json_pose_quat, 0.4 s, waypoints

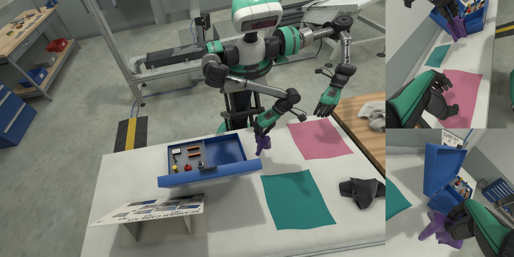R 496 -60 1032, 1 -1 -100, 17 -99 1, 0, tips 15 42 122, 21 56 125, 4 56 125, -12 52 122, -28 54 109. L 382 291 988, 0 0 -100, -71 70 0, 44, tips 15 -17 124, 21 -76 125, 4 -76 125, -12 -77 122, -28 -79 109. Base. Camera 974 -364 1781, -62 -4 -78, 12 98 -14
{"right": {"position": [0.496, -0.060, 1.032], "rotation": [0.003, 0.996, 0.086, 0.007], "gripper": 0.000, "thumb": [0.015, 0.042, 0.122], "index": [0.021, 0.056, 0.125], "middle": [0.004, 0.056, 0.125], "ring": [-0.012, 0.052, 0.122], "little": [-0.028, 0.054, 0.109]}, "left": {"position": [0.382, 0.291, 0.988], "rotation": [0.001, 0.384, -0.923, 0.001], "gripper": 0.044, "thumb": [0.015, -0.017, 0.124], "index": [0.021, -0.076, 0.125], "middle": [0.004, -0.076, 0.125], "ring": [-0.012, -0.077, 0.122], "little": [-0.028, -0.079, 0.109]}, "base": [0.000, 0.000, 0.000]}

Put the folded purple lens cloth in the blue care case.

{"right": {"position": [0.492, -0.124, 1.051], "rotation": [0.006, 0.999, 0.038, 0.004], "thumb": [0.017, 0.049, 0.120], "index": [0.020, 0.051, 0.123], "middle": [0.004, 0.054, 0.123], "ring": [-0.012, 0.053, 0.122], "little": [-0.028, 0.055, 0.109]}, "left": {"thumb": [0.015, -0.018, 0.124], "middle": [0.004, -0.077, 0.125]}}
